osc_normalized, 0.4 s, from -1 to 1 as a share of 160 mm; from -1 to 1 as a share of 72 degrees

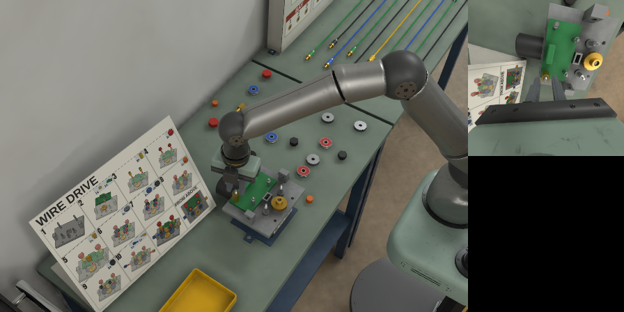R 505 348 145, 0 0 -100, -97 -26 0, 23. Base. Camera 43 991 1249, 37 -51 -78, -82 -58 -1

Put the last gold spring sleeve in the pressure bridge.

[0.059, -0.392, 0.146, 0.001, -0.002, 0.000, 0.32, 0.000, 0.000, 0.000]
